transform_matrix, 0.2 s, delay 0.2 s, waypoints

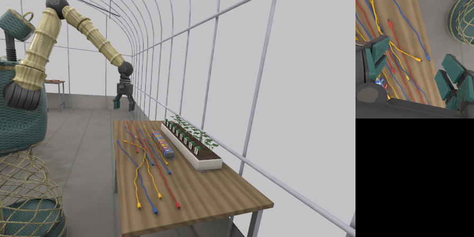R 520 -431 273, 0 0 -100, -51 86 0, 86. Base. Camera -38 -1442 498, 70 68 -23, 71 -69 10
matrix: -0.860 -0.511 -0.002 0.520 -0.511 0.860 0.001 -0.431 0.002 0.002 -1.000 0.273; gripper: 0.086
base: 0.000 0.000 0.000

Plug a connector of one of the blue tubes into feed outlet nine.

matrix: -0.562 -0.827 0.004 0.540 -0.827 0.562 0.006 -0.353 -0.007 0.000 -1.000 0.163; gripper: 0.069
